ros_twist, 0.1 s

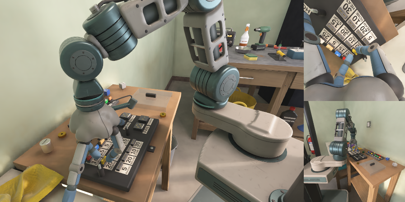R 327 377 52, 1 1 -100, -52 85 0, 160, tips 0 -126 136, 18 0 157, 0 126 136, -18 0 158. Base. Camera 20 482 387, 63 -60 -50, -69 -72 -2

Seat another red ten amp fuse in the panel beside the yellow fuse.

twist: {linear: {x: 0.127, y: -0.050, z: 0.129}, angular: {x: 0.00, y: 0.00, z: 0.00}}
gripper: {position: 0.160}
thumb: {thumb_x: 0.000, thumb_y: 0.000, thumb_z: 0.000}
index: {index_x: 0.000, index_y: 0.000, index_z: 0.000}
middle: {middle_x: 0.000, middle_y: 0.000, middle_z: 0.000}
ring: {ring_x: 0.000, ring_y: 0.000, ring_z: 0.000}
cmd_vel: {linear: {x: 0.000, y: 0.000}, angular: {z: 0.00}}
